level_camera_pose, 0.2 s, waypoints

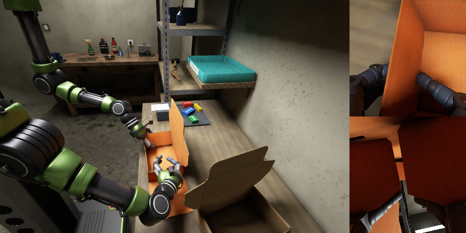R -35 526 469, -23 20 95, -97 -9 -22, 16, tips 0 -17 145, 12 17 147, -12 16 147. L -105 565 623, 51 83 24, 29 10 -95, 28, tips 0 21 144, 12 -24 146, -12 -24 146. Base. Camera 599, 1 55 84, 100 -1 0
R491632367477520595403491478016t500500500i500500500m500500500 L474641406551583524529510405028t500500500i500500500m500500500 B500500500

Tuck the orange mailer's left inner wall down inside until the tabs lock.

R490634367476516596403489477017t500498500m500501500 L475642405549581532534516407012t500496499i500508498m500507498
